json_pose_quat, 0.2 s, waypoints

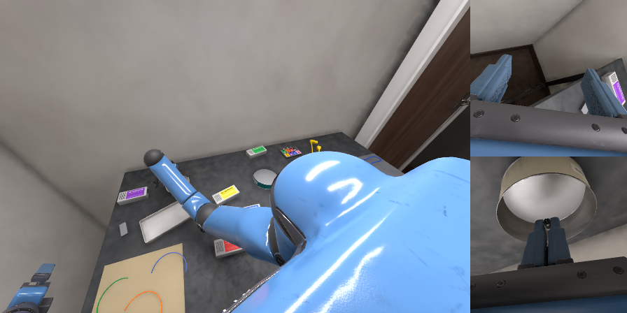R 699 -239 73, 27 -29 -92, 78 62 3, 8. L 549 264 129, 81 8 -58, 40 -79 45, 94. Base. Head -46 41. Camera 89 -60 694, 52 -54 -66, -72 -69 0
{"right": {"position": [0.699, -0.239, 0.073], "rotation": [0.190, 0.429, 0.880, -0.074], "gripper": 0.008}, "left": {"position": [0.549, 0.264, 0.129], "rotation": [0.112, 0.836, 0.300, 0.446], "gripper": 0.094}, "base": [0.000, 0.000, 0.000], "head": [-0.808, 0.722]}

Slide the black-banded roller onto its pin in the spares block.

{"right": {"position": [0.673, -0.290, 0.087], "rotation": [0.181, 0.519, 0.835, -0.032], "gripper": 0.000}, "left": {"position": [0.549, 0.263, 0.130]}, "head": [-0.807, 0.722]}
